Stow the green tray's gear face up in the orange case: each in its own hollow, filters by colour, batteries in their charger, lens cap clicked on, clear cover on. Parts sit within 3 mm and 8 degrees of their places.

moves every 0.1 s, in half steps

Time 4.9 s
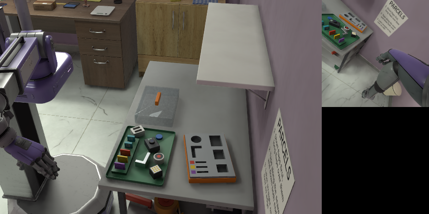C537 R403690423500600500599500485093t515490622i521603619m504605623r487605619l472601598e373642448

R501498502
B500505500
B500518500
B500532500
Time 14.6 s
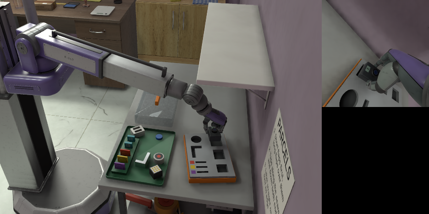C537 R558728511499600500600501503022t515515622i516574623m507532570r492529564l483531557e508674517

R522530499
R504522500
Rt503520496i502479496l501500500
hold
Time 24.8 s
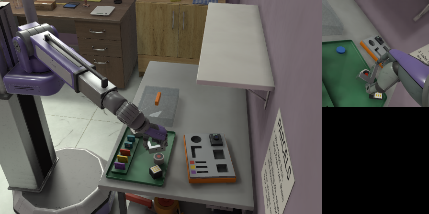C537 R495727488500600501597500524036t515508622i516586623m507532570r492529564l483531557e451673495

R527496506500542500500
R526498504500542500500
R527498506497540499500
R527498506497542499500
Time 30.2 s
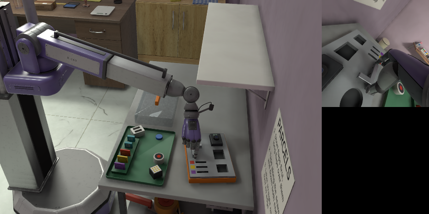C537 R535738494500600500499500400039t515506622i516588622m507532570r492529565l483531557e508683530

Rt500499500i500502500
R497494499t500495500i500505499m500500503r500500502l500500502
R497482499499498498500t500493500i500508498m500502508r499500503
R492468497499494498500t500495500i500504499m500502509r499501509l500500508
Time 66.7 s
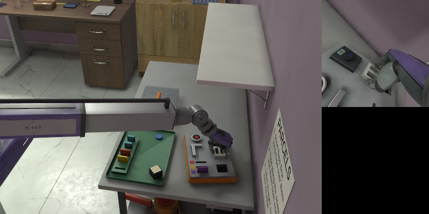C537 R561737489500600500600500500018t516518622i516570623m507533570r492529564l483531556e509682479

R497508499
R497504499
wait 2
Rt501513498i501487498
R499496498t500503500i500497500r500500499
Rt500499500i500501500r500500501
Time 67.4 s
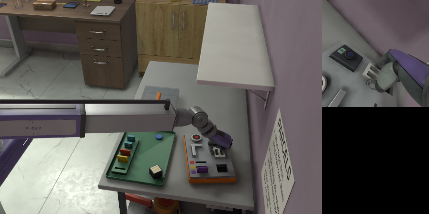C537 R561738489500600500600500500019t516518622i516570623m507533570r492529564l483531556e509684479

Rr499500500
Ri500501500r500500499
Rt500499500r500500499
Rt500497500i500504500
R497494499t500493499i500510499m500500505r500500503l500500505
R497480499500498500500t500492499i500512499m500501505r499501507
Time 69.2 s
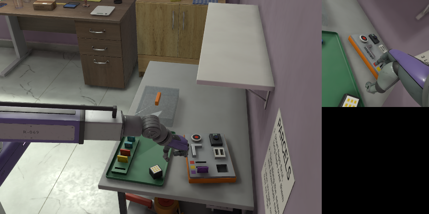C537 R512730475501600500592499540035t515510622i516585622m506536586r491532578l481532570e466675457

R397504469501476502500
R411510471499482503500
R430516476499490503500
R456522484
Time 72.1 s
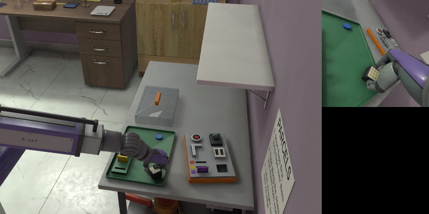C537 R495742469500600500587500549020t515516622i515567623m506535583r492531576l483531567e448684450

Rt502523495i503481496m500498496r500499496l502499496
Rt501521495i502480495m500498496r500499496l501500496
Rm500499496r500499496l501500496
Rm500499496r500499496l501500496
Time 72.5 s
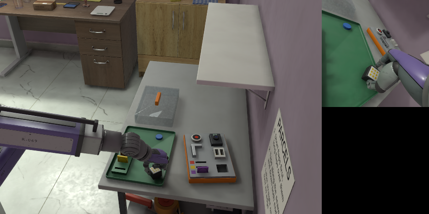C537 R495742469500600500587500549018t515516622i515567623m507533579r492530572l483531562e448684450

Rm500499496r500499496l501500496
R502486499500502500500m500499496r500499496
R508464503500504500500m500499496r500499496l500500498
R527450508500510500500m500500496r500500496l500500498
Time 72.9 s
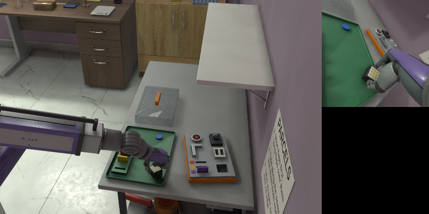C537 R495740470500600500587500548018t515517622i515567623m507532575r492529568l484531559e449682450

R555450515500516500500
R584458522500520500500
R600468524500522500500t502521495m500500497r500500497
R607474520499524498500
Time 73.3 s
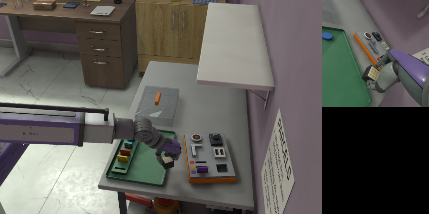C537 R510731474499600500593501537018t515517622i515567623m507532572r492529565l483531557e461676456

R609476515499524498500
R611478508499524498500
R611478499501524497500
R612480492501524497500
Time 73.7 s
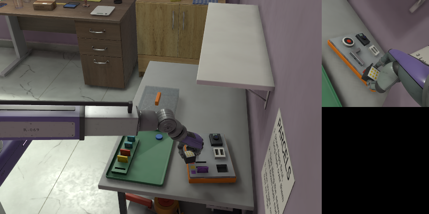C537 R532727476499600500598501521018t515517622i515567623m507532570r492529564l483531556e481673462

R612478486501524497500
R607482479499522498500
R602490473499522498500
R586508473499520498500
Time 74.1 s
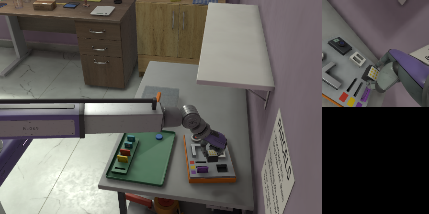C537 R553724473499600500600501506018t515517622i515567623m507532570r492529564l483531556e501671463

R559530480499512498500
R532542488499506498500
R512540493
R503528497
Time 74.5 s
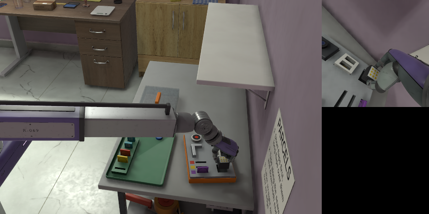C537 R562731470500600500600500500018t515517622i515567623m507532570r492529564l483531556e510677462

R499512498
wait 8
R497496499
hold
hold
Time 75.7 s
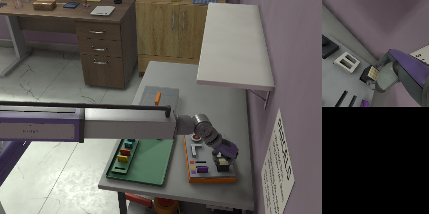C537 R562733470500600500600500500018t515517622i515567623m507532570r492529564l483531556e510679462

R497498499
R496500500
R496504500501498502500
R496508500
R497510499
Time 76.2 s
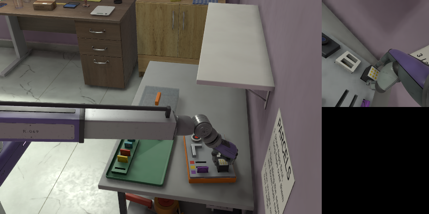C537 R562734470499600500600501501018t515517622i515567623m507532570r492529564l483531556e510680462

R499510498
R499508498
R499508498
R497508499
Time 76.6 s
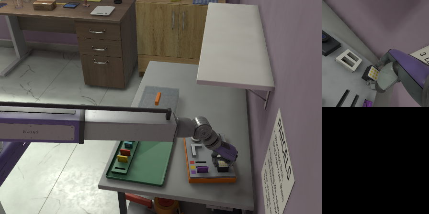C537 R562737470499600500600501501018t515517622i515567623m507532570r492529564l483531556e510682462

R497510499
R497506499
hold
hold
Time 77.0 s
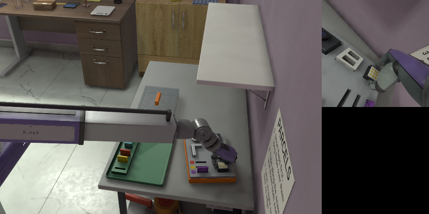C537 R562738470499600500600501501018t515517622i515567623m507532570r492529564l483531556e510683462

Rt502519496i503482496
R499496498t501509499i501492499r500500499
Rt500499500i500501500r500500501
Rr499500500
R497496499i500501500r500500499
Rt500499500i500501500r500500499
Rt500498500i500502500
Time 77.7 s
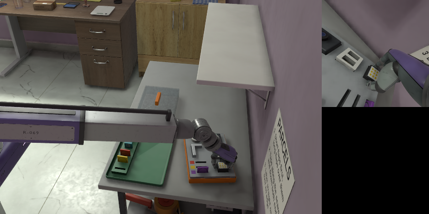C537 R562738470499600500600501501021t515514622i515569623m507532570r492529565l483530556e510683462

R497494499t500495500i500507500m500500503r500500502l500500502
R497478499t500493500i500513500r500500505l500500506
R491460500499500498500t500492500i500515500m500502508r499502509l499501510
R462456508495502498500m500501507l499501507
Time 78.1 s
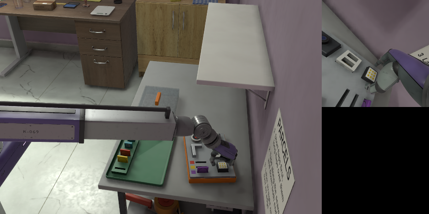C537 R561733470500600499600500501036t515506622i515583623m507533575r492529572l483531563e509680462

R429466518488506499500t500498500m499503511r499502506
R400480526483508501500t500501500m499503510l500501502
R388488528481508502500t500503500r500501503l500501505
R378494530481508502500t500503500m500501503l500501505
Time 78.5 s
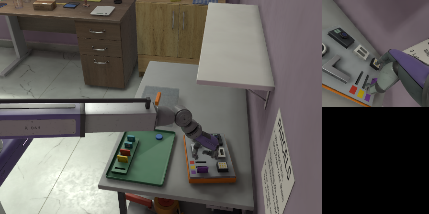C537 R545730474500600490600500496039t515506622i515586623m506536585r491531576l482532567e493676471

R376494531481508502500m500501502
R378496530481508502500r500500501
R380496531481508502500t500501500
R377496533482508504500
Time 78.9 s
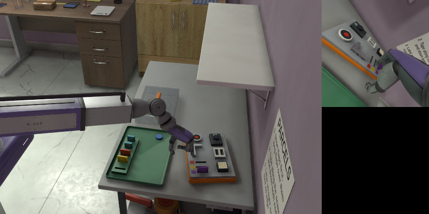C537 R518729481499597476600499490037t515509622i515586623m506536587r491531578l482532570e470676481

R377496533480508504500
R376496531480508504500l500500501
R378496532480508504500
R378496532482508504500
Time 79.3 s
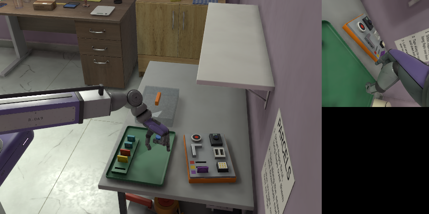C537 R495728487495593464599499485037t515509622i515586623m506536587r491531579l482532570e450675492

R378498532480508504500
R381498528481508506500
R386500528483508505500
R399504525487506506500
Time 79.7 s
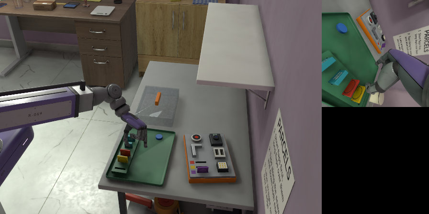C537 R472728492492588454598499481037t515509622i515586623m506536587r491531579l482532570e431676501

R417512521491504504500
R448520512
R472526506
R492520501
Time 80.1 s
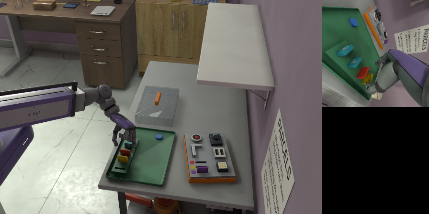C537 R462732494490587451598499479037t515509622i515586623m506536587r491531579l482532570e421680505

hold
R500500500
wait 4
R501500497
hold
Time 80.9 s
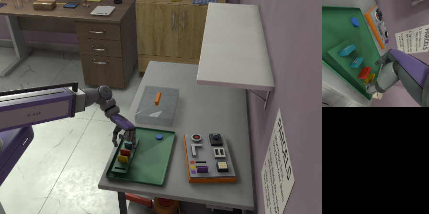C537 R462733495490587451598500479037t515509622i515586623m506536587r491531579l482532570e422681505

hold
hold
R501514497500502500500t500502500i500496500
R503528497t500504500i500494500
R504534498i500495500
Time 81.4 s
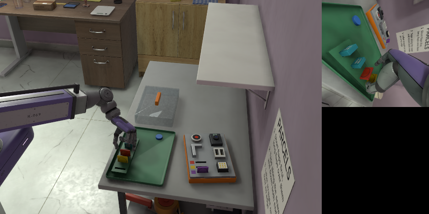C537 R463736494489587451598500479033t515511622i515581623m506537587r491531579l482532570e422683505

R499526498i500495500
R499514498i500493500
Rt500502500
Rt500503500i500494500
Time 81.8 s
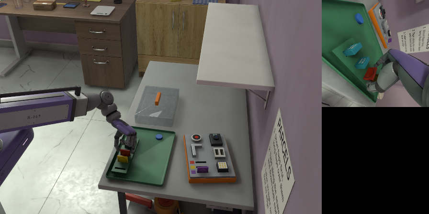C537 R463739494489587451598500479027t515514622i516575623m506537587r491531579l482532570e423686505

Rt500504500
Rt500504500i500497500
Ri500497500
Rt500500499i500501500
Rt500508498i500493499m500499498r500500498l501500499
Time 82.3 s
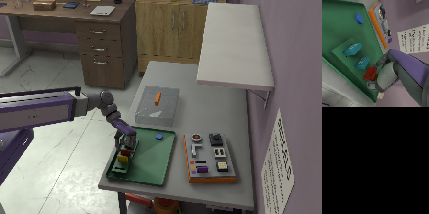C537 R463739494489587451598500479023t515516622i516573623m506537587r491531579l482532570e423686505

Rt501516496i501485497m500498496r500499496l501499496
Rt501521495i502479496l502499496
Rm500498496r500499496l502499496
Rt501520495i503479495m500498496r500499496l502500496
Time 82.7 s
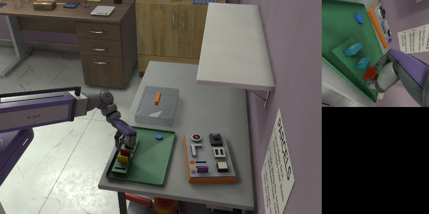C537 R463739494489587451598500479019t515519621i515571623m506535584r492531575l483531567e423686505

Rt502520495m500498496r500499496l501499496
Rm500499496r500499496l501499496
Rt502521495i503480496m500499496r500499496l501499496
R499488498m501499496r500499496
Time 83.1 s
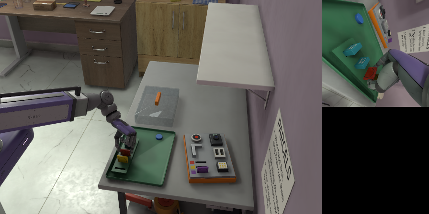C537 R463739494489587451598500479018t515518622i515570623m506533578r492529571l484530561e423686505

R502468499m501499496r500499496l500500498
R520458496500498500500m500499496r500499496
R553460487500496500500m500499496r500499496l500501499
R585472480500492500500
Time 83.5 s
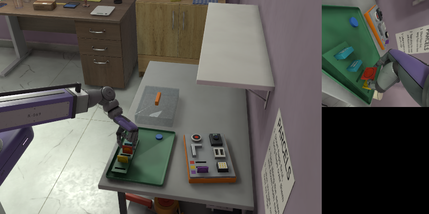C537 R467733494490587451598500480018t515518622i516571623m507532574r492528567l483530558e426681505

R609480478500490500500m500500497r500500497l500501499
R618486476500488500500
R620488475499488498500
R622488475499488498500
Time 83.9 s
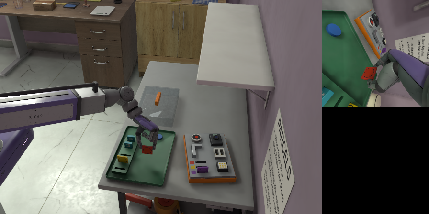C537 R489730489492587450599501487018t515518622i516571623m507532571r492528565l483531557e444679501

R622488475501488497500m500501499r500501498
R622488475501488497500
R622488475501488497500
R620490475499488498500
